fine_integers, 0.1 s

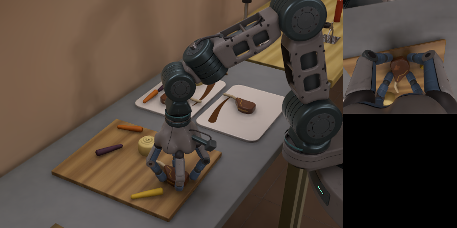R 540 87 35, 0 0 -100, 100 4 0, 56, tips 0 -38 157, 38 0 157, 0 37 158, -38 0 158. Base. Camera 575 990 772, -2 -85 -53, -100 3 -1
53951,8677,3516,21799,22595,-14,5592,0,-3778,15724,3776,0,15743,0,3714,15755,-3843,0,15756,0,0,0

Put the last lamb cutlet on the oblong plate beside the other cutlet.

53948,8683,3517,21798,22596,-17,3838,0,-3224,15654,2930,0,15582,0,2873,15574,-2973,0,15593,1,0,1
